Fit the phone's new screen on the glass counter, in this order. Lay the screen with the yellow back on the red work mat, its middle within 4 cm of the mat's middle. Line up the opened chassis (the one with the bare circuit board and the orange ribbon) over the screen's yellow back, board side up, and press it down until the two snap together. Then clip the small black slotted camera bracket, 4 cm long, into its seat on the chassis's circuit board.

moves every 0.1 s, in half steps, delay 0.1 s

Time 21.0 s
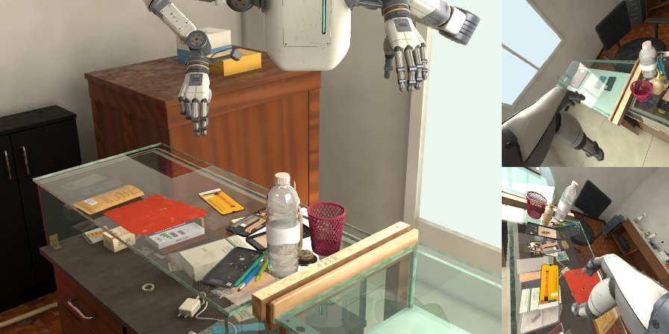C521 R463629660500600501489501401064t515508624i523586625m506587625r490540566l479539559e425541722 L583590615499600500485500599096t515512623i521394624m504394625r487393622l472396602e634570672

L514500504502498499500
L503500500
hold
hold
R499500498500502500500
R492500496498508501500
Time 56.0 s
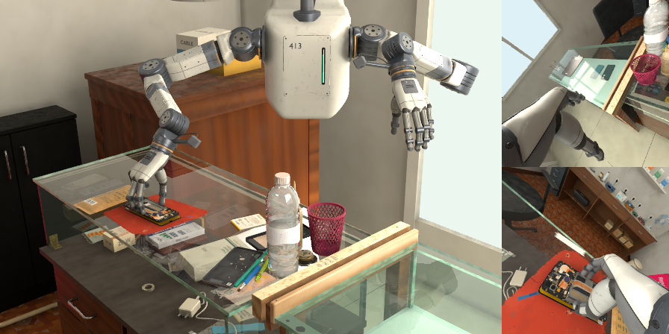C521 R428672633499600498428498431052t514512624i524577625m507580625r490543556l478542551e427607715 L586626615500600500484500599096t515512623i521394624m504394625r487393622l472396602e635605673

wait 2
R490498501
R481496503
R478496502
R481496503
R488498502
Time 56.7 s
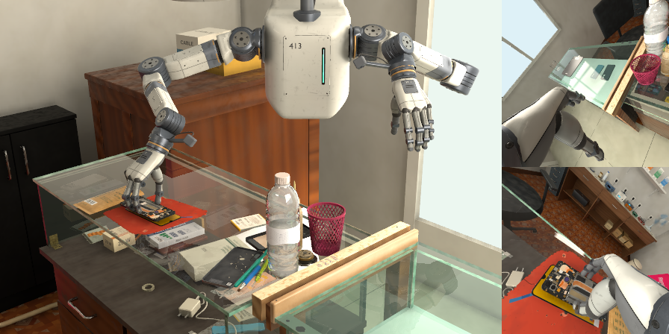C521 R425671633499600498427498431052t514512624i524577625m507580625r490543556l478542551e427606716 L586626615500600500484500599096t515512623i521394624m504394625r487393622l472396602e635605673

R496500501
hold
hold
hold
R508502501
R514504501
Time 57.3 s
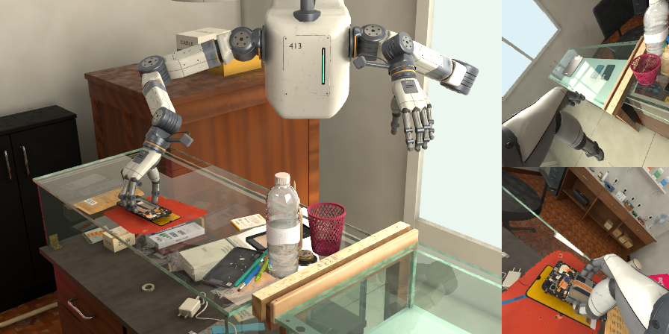C521 R424671634499600498427498431052t514512624i524577625m507580625r490543556l478542551e427606716 L586626615500600500484500599096t515512623i521394624m504394625r487393622l472396602e635605673

R517506501
R517506501
R517506501
R516506500
R510506499
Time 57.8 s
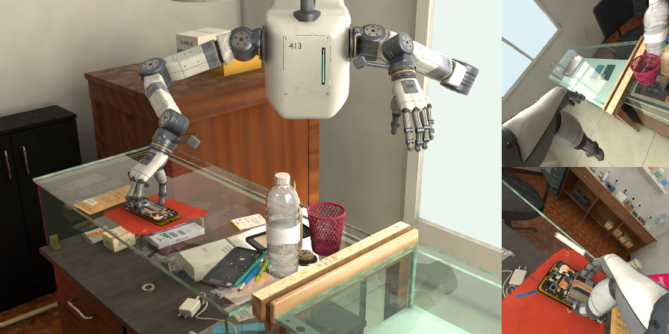C521 R429673634499600498427498431052t514512624i524577625m507580625r490543556l478542551e427607715 L586626615500600500484500599096t515512623i521394624m504394625r487393622l472396602e635605673

R503504500
R500502500
R500502500
R499502498
hold
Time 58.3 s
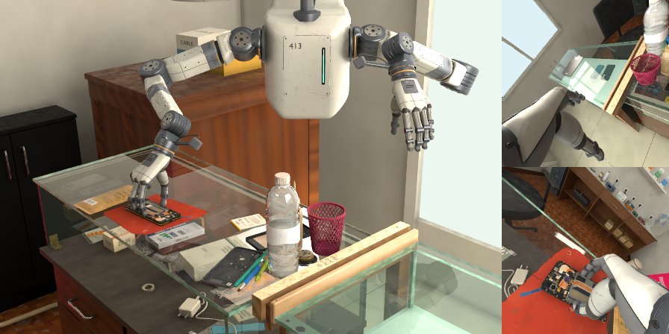C521 R429674634499600498427498431052t514512624i524577626m507580625r490543556l478542551e427608715 L586626615500600500484500599096t515512623i521394624m504394625r487393622l472396602e635605673

R499500498
hold
R499500498
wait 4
R501500502
hold
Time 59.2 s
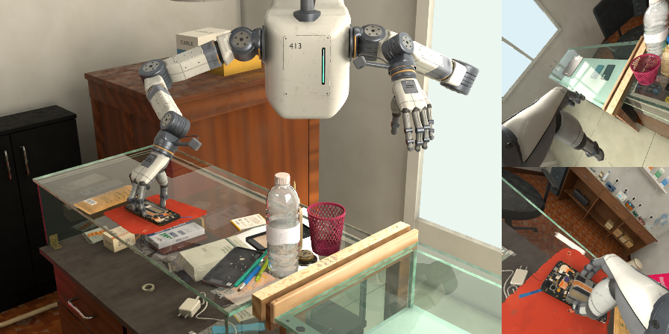C521 R429674634499600498428498431052t514512624i524577626m507580625r490543556l478542551e428608715 L586626615500600500484500599096t515512623i521394624m504394625r487393622l472396602e635605673

hold
R500502500
R500504500
hold
R501504502
hold
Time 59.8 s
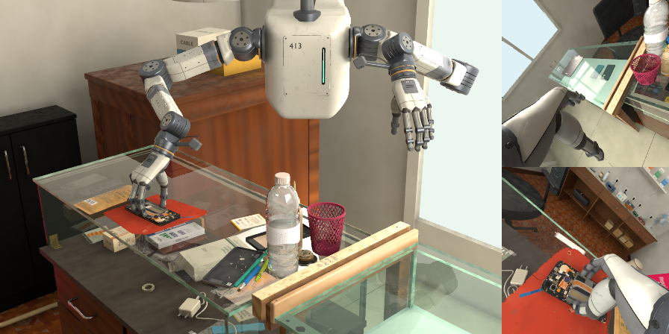C521 R429674634499600498427498431052t514512624i524577625m507580625r490543556l478542551e428608715 L586626615500600500484500599096t515512623i521394624m504394625r487393622l472396602e635605673

hold
R501508502
R500512503
R501516504
R501520504
R502524506
R502528506
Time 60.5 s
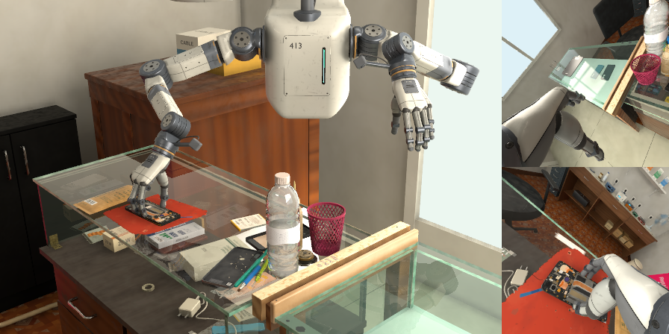C521 R429674634499600497427497431052t514512624i524577625m507580625r490543556l478542551e428608715 L586626616500600500484500599096t515512623i521394624m504394625r487393622l472396602e635605673

R502530506
R504532507
R504534507
R502536509
R503538510
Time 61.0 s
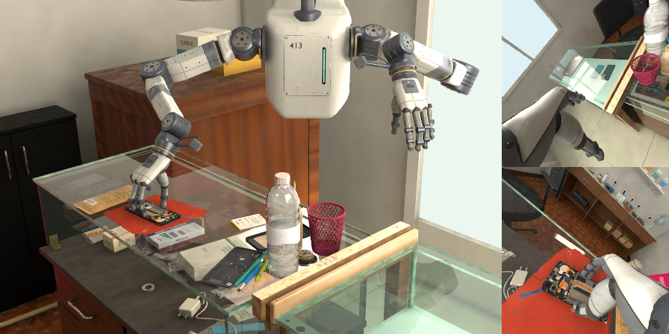C521 R429675634498600496427496431052t513512624i524577625m506580625r490543556l478542551e428609715 L586626616500600500484500599096t515512623i521394624m504394625r487393622l472396602e635605674

hold
hold
hold
hold
R502528506
R501518504
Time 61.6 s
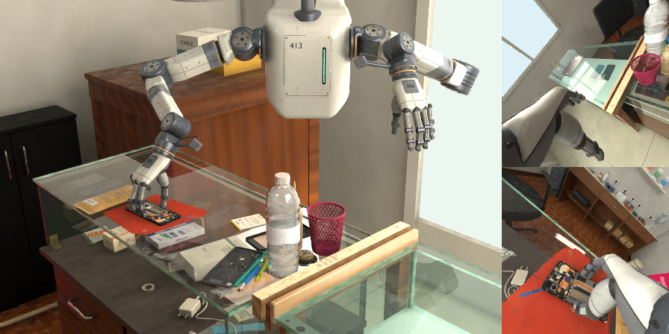C521 R429675634499600497427497431052t514513623i524578625m507581625r490543556l478542551e428609715 L586626616500600500484500599096t515512623i521394624m504394625r487393622l472396602e635605674

R500510503
R498506501
R498504501
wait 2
R500500500
R500496500
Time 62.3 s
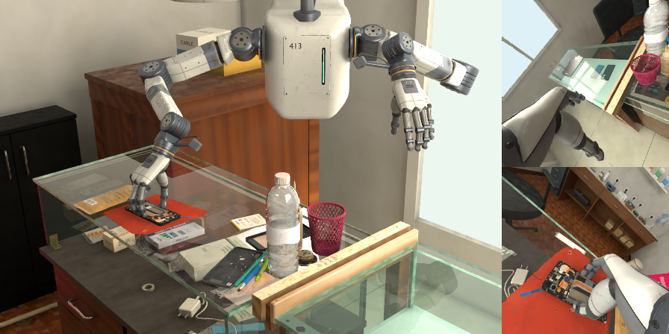C521 R429675634499600498428498431052t514513624i524578625m507581625r490543556l478542551e428609715 L586626615500600500484500599096t515512623i521394624m504394625r487393622l472396602e635605673

R500494500
R499492498
R496490495
R495490494
hold
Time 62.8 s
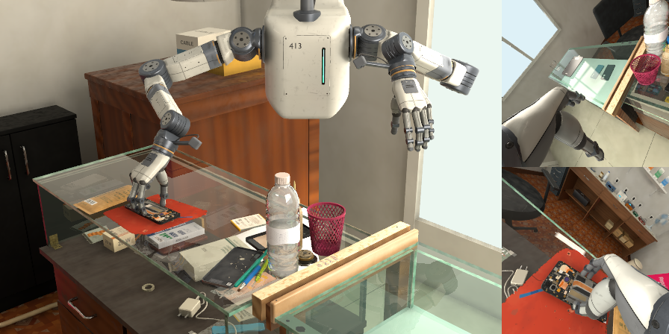C521 R428673633499600498428498431052t514512624i524577625m507580625r490543556l478542551e427608715 L586626615500600500484500599096t515512623i521394624m504394625r487393622l472396602e635605673

hold
R500500500
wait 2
R500504500
R500510500
R500512500
R500510500
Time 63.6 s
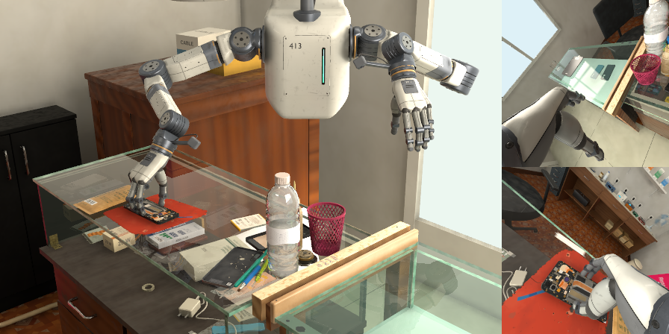C521 R428674633499600498428498431052t514512624i524577625m507580625r490543556l478542551e428609715 L586626615500600500484500599096t515512623i521394624m504394625r487393622l472396602e635605673

hold
hold
hold
R498498501t501504501i499500500m500499500r500499502l500499501
R498496501t501496501i500508500m500506500r500498506l500499503
R500494500t501490500i500513500m500511500r501497507l501497506
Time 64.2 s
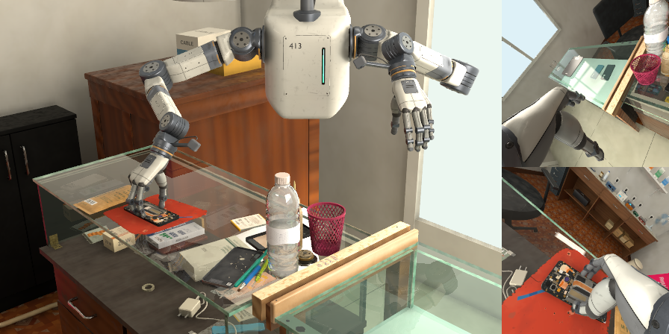C521 R428674633499600498428498431052t515513625i524579626m507581625r490541558l478541552e428609715 L586626615500600500484500599096t515512623i521394624m504394625r487393622l472396602e635605673

R500490500t500488500i500513500r500499507l501498507
R500488500t500492500
R500480500t500497500r500501503
R502476499l500500501
R502484499r500500501
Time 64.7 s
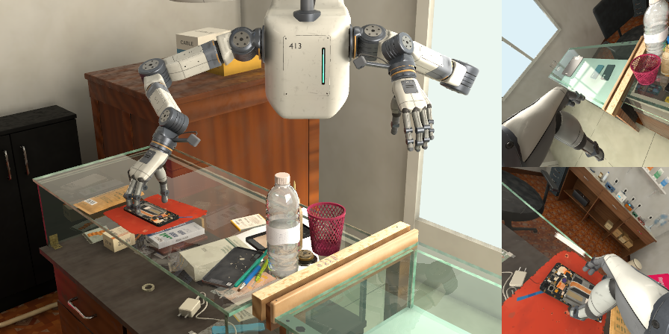C521 R428670633499600498427498431075t515502625i524592626m507591625r490540566l479539559e427607715 L586626615500600500484500599096t515512623i521394624m504394625r487393622l472396602e635605673

R500494500
hold
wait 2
Rt500498500i499502500m499495499
Rt500494500i496507500m498474491
Rt500490499i494511499m499459473
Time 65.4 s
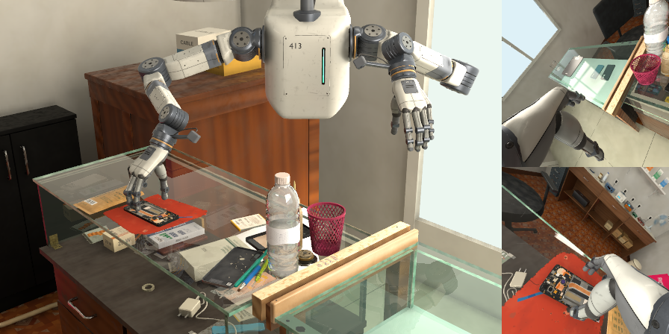C521 R428669633499600498427498431075t515501625i523593626m506588624r490540566l478539559e427607715 L586626615500600500484500599096t515512623i521394624m504394625r487393622l472396602e635605673

Rt500489498i493511498m500462457
Rt500492498m503478464
Rt500495499
Rm500498493
Rm500500495
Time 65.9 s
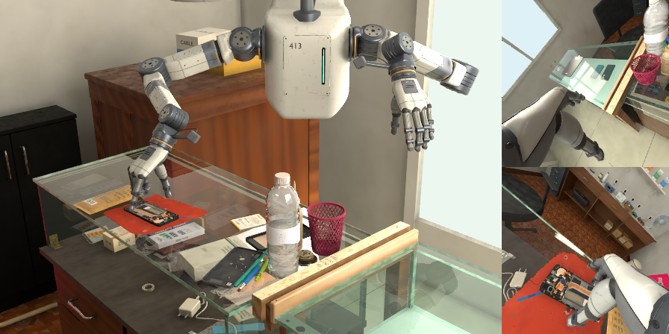C521 R428669633499600498427498431072t515488623i515606624m506543579r490540566l478539559e427607715 L586626615500600500484500599096t515512623i521394624m504394625r487393622l472396602e635605673

Rm500500496
R503500497t500511502i500494502
R525498487t500518502i500488502m500500499
R552498475t500516501i500488501
R575498465t500511500i500489500e523536449
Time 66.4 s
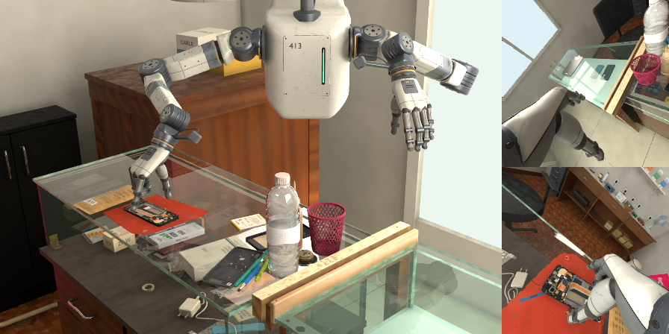C521 R432669631499600498427498431055t515500625i515596626m506543575r490540566l478539559e429610712 L586626615500600500484500599096t515512623i521394624m504394625r487393622l472396602e635605673

R589496460t500511500i500490500
R595496457502500499500t500507500i500488500
R595498457t500507500i500489500
R595496457i500496500
R595496457500502500500i500496500
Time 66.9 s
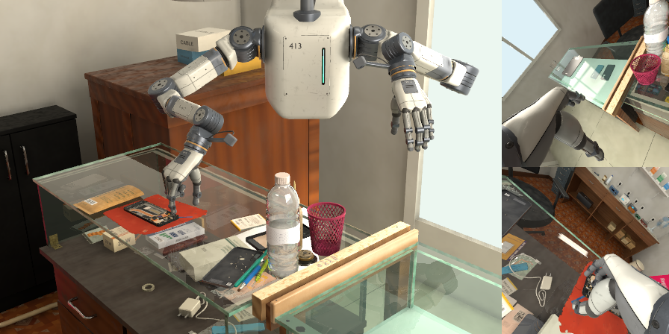C521 R456668620499600499427499431033t515513625i515580626m506543574r490540566l478539559e440621694 L586626615500600500484500599096t515512623i521394624m504394625r487393622l472396602e635605673

R595496457t500502500
R592496457i500495500m500500499r500500499e565512435
R592496457502500499500i499499500m500500499r500500501e569504437
R595498457m501500500r500500501e576502441
R595498457m500500501e580500446
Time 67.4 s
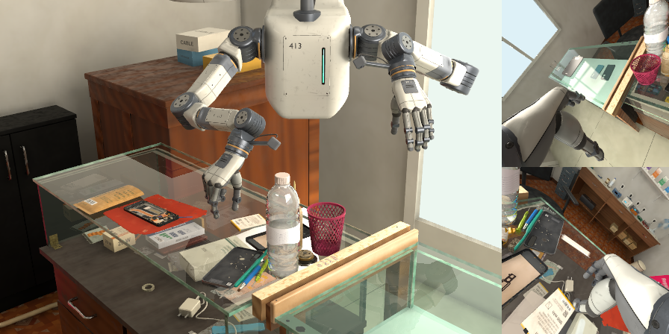C521 R482667608499600500427500432029t515516625i515576626m506543574r490540566l478539559e460625676 L586626615500600500484500599096t515512623i521394624m504394625r487393622l472396602e635605673

R592498457i500501500e582496452
R580504464r500500499e576494463
R566512470e565494474
R553518476499500498500
R540518482
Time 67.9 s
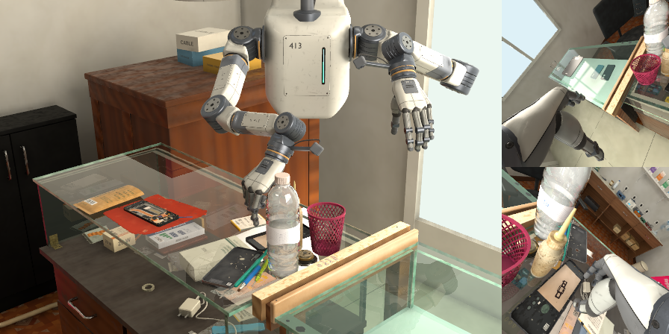C521 R504668598499600500427500432029t515516625i515577626m506543575r490540566l478539559e479623667 L586626615500600500484500599096t515512623i521394624m504394625r487393622l472396602e635605673

R522510489
R507504496
hold
hold
hold
R497514497502502499500
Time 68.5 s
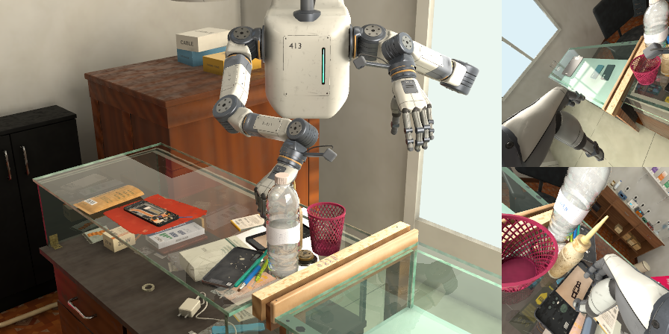C521 R508670596500600500427500432029t515516625i515577626m506543575r490540566l478539559e483623666 L586626615500600500484500599096t515512623i521394624m504394625r487393622l472396602e635605673

R497528497502504499500
R499526498
R502518499
R500510500
R500504500
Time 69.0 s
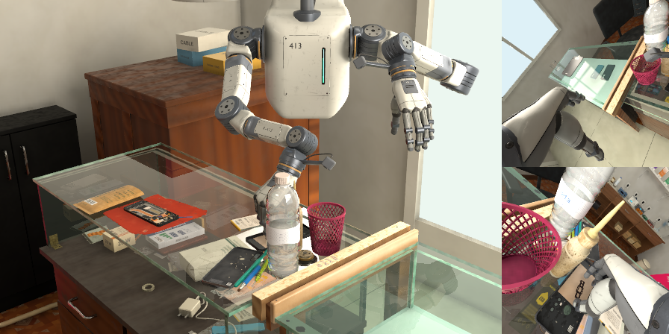C521 R508676596500600500425500433029t515516625i515577626m506543575r490540566l478539559e485624667 L586626615500600500484500599096t515512623i521394624m504394625r487393622l472396602e635605673

hold
hold
R500502500
R500504500
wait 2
Rt500505500i500494500
R500502500
Rt500505500
Rt500505500i500493500
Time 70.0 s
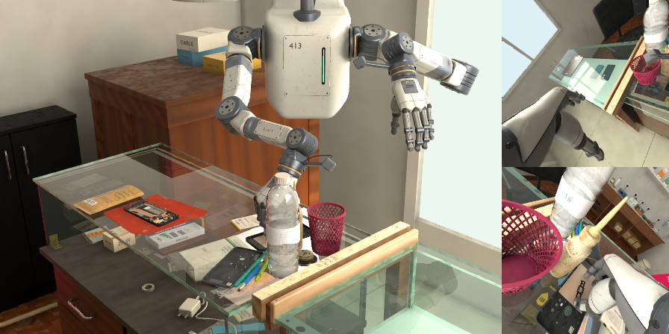C521 R508676595500600500425500433024t515520625i515574626m506543575r490540566l478539559e485625667 L586626615500600500484500599096t515512623i521394624m504394625r487393622l472396602e635605674

Rt500505500i500493500
Rt500505500i500493500
Rt500505500i501492500
Rt500505500i501492500
Rt500505500i501491499
